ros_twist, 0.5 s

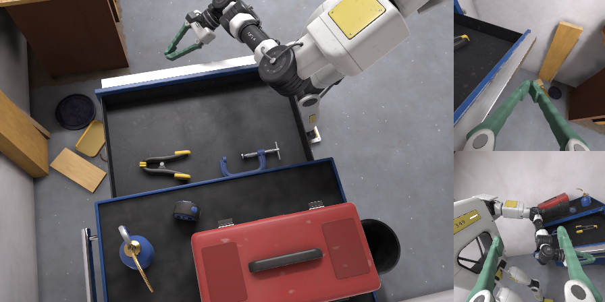R 476 -118 446, -32 94 -10, 91 27 -31, 124. L 614 83 76, 80 21 -57, 25 -97 0, 0. Camera 633 893 1256, -10 -35 -93, -98 20 3

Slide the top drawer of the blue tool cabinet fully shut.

right_twist: {linear: {x: 0.000, y: 0.000, z: 0.000}, angular: {x: 0.00, y: 0.00, z: 0.00}}
right_gripper: {position: 0.124}
left_twist: {linear: {x: -0.001, y: 0.014, z: -0.014}, angular: {x: 0.00, y: 0.00, z: 0.00}}
left_gripper: {position: 0.000}
